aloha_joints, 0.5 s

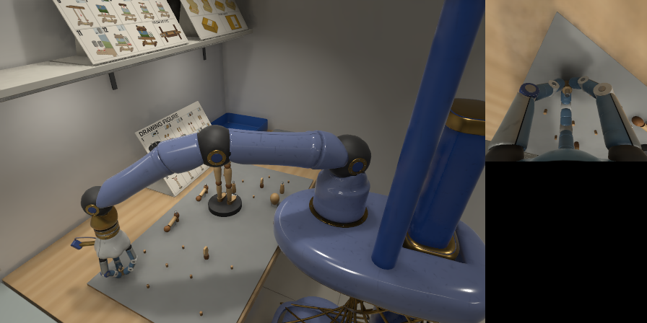R joints -34 73 -8 48 10 59 117, 604 322 834, 1 1 -100, -1 -100 -1, 10, tips 0 -11 146, 12 7 146, -11 7 146. Torso joints 591. Base. Camera 44 690 1514, 35 -79 -50, -92 -39 -3
[-0.591, 1.266, -0.147, 0.842, 0.171, 1.033, 2.037, 0.07, 0.000, -0.011, 0.146, 0.012, 0.007, 0.146, -0.011, 0.007, 0.146, 0.591, 0.000, 0.000, 0.000]

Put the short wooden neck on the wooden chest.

[-0.554, 0.951, -0.152, 1.197, 0.147, 0.995, 1.907, 0.00, 0.000, -0.002, 0.141, -0.002, -0.001, 0.138, 0.002, -0.001, 0.138, 0.591, 0.000, 0.000, 0.000]
